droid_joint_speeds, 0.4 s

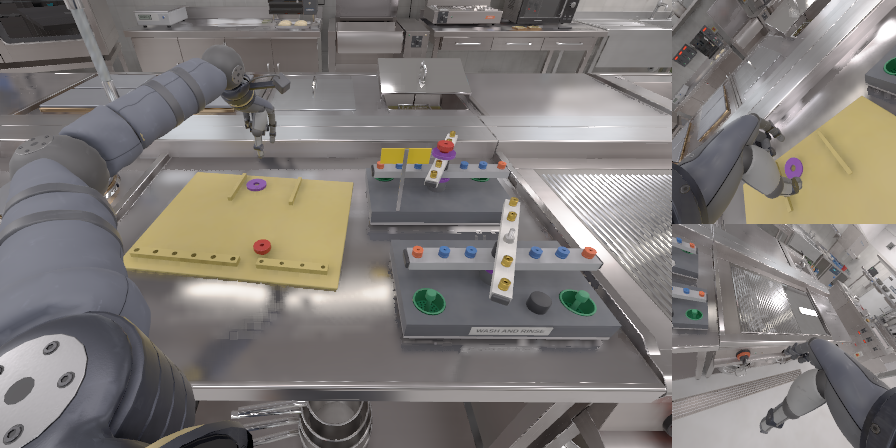R joints 127 69 -82 108 -88 97 -140, 458 -329 350, 0 0 -100, 100 0 0, 96, tips 15 -12 123, 21 106 124, 4 106 125, -13 107 122, -28 104 102. L joints 96 79 -86 68 75 -66 21, 548 660 148, 0 0 -100, -86 -50 1, 41, tips 15 -8 124, 15 -85 126, 6 -44 74, -10 -41 66, -21 -40 60. Torso joints 678. Base. Head 41 39. Camera 114 57 500, 58 51 -64, 66 -75 0

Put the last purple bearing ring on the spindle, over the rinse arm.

[0.00, 0.00, 0.00, 0.00, 0.00, 0.00, 0.00, 0.00, 0.000, 0.000, 0.000, 0.000, 0.000, 0.000, 0.000, 0.000, 0.000, 0.000, 0.000, 0.000, 0.000, 0.000, 0.000, -0.38, -0.13, -0.10, -0.45, -0.16, 0.36, 0.51, 0.57, 0.000, 0.000, 0.000, 0.000, 0.000, 0.000, 0.000, 0.000, 0.000, 0.000, 0.000, 0.000, 0.000, 0.000, 0.000, 0.000, 0.000, 0.000, 0.000, 0.00, 0.00]
